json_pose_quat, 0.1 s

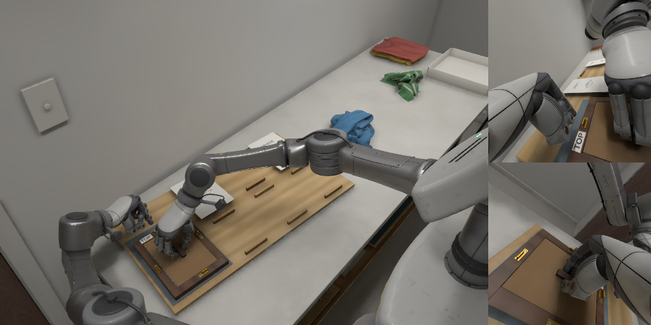R 654 102 787, 0 0 -100, 10 100 0, 15, tips 16 35 133, 24 66 134, 6 66 134, -11 70 132. L 776 112 812, -12 -45 -88, -50 80 -34, 0, tips 22 -48 87, 19 -52 135, 7 -47 80, -11 -44 71. Base. Camera 39 442 1677, 54 -53 -65, -71 -70 -2
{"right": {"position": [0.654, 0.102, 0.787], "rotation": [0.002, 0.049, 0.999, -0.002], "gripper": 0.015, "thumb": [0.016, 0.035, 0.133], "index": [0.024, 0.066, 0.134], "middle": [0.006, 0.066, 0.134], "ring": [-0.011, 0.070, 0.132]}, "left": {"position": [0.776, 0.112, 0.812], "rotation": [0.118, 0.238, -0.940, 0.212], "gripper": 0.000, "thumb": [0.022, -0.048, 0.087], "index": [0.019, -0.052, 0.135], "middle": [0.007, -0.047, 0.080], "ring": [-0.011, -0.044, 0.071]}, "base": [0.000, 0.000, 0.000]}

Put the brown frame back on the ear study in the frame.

{"right": {"position": [0.653, 0.101, 0.770], "rotation": [0.004, 0.047, 0.999, -0.002], "gripper": 0.013, "thumb": [0.016, 0.038, 0.133], "middle": [0.006, 0.067, 0.135]}, "left": {"position": [0.777, 0.112, 0.809], "rotation": [0.118, 0.239, -0.940, 0.212], "thumb": [0.023, -0.048, 0.087], "middle": [0.007, -0.047, 0.081], "ring": [-0.011, -0.043, 0.071]}}
